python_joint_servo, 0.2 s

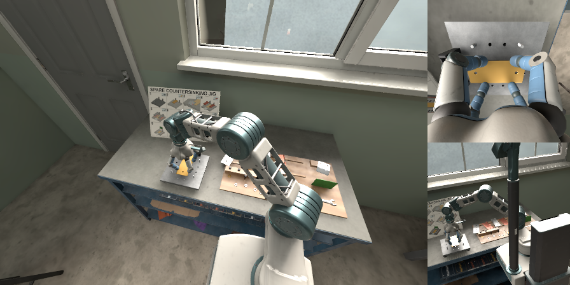R joints 1 -67 43 75 0 62 -69, 424 427 69, 0 0 -100, -70 71 0, 69, tips 0 -43 157, 44 0 158, 0 44 158, -45 0 158. Torso joints 577. Base. Camera 17 182 728, 65 16 -74, 24 -97 0
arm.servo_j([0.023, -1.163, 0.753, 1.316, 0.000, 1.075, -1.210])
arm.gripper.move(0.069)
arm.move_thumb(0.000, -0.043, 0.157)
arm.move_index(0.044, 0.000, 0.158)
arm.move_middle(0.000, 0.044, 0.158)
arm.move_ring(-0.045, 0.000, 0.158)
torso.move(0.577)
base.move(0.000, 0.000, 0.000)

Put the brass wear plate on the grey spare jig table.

arm.servo_j([0.020, -1.159, 0.758, 1.312, 0.001, 1.073, -1.212])
arm.gripper.move(0.054)
arm.move_thumb(0.000, -0.031, 0.154)
arm.move_index(0.026, 0.000, 0.152)
arm.move_middle(0.000, 0.026, 0.152)
arm.move_ring(-0.025, 0.000, 0.152)
